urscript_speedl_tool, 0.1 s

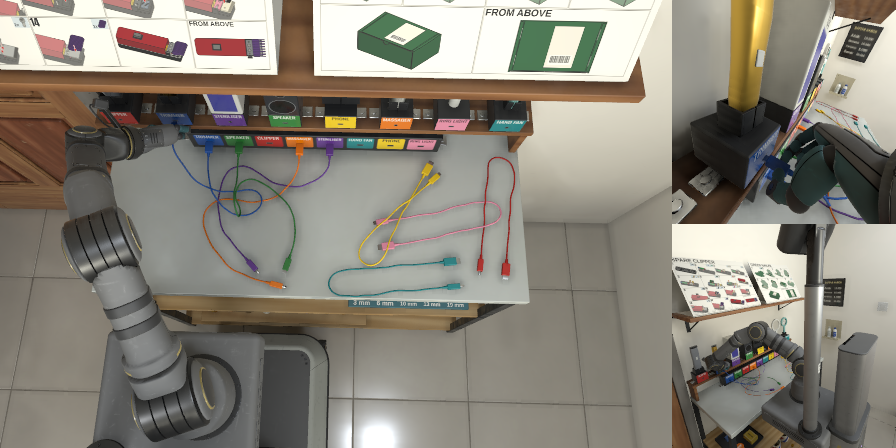R -347 1019 519, 3 87 50, 100 -5 4, 3, tips 15 27 91, 16 48 91, 6 38 53. Base. Camera 1145, 0 96 29, 100 0 0

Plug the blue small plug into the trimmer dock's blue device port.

speedl(in_tool([-0.002, -0.001, 0.003, 0.02, 0.00, -0.04]), a=5)
rq_move(255)
set_thumb([0.005, 0.015, -0.015])
set_index([0.005, -0.010, -0.015])
set_middle([0.000, 0.000, 0.000])
set_base([0.000, 0.000, 0.00])
